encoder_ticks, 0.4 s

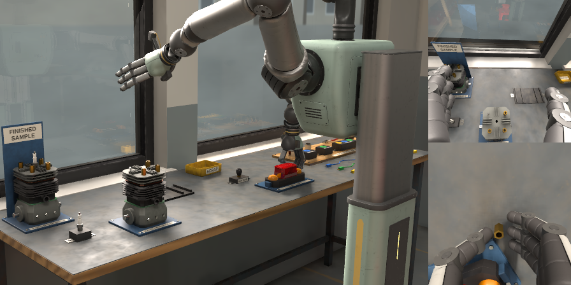R joints 90 50 -123 80 -57 5 -127, 544 -411 26, 0 0 -100, -37 -93 0, 20, tips 0 -19 145, 23 19 146, 0 18 146, -23 19 146. L joints 40 138 -40 141 -13 -2 -145, 470 422 468, 86 -7 -50, -8 -100 0, 126, tips 0 76 145, 23 -74 147, 0 -74 147, -23 -74 147. Torso joints 768. Base. Camera -924 1487 661, 70 -68 -22, -70 -72 1
3071,2622,648,2958,1399,2106,604,20,0,-19,145,23,19,146,0,18,146,-23,19,146,2505,3618,1590,3655,1905,2031,397,126,0,76,145,23,-74,147,0,-74,147,-23,-74,147,768,0,0,2048

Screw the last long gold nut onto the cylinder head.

3070,2623,648,2958,1400,2105,604,11,0,-15,145,23,15,146,0,13,146,-23,13,146,2505,3618,1590,3655,1905,2031,397,126,0,76,145,23,-74,147,0,-74,147,-23,-74,147,768,0,0,2048
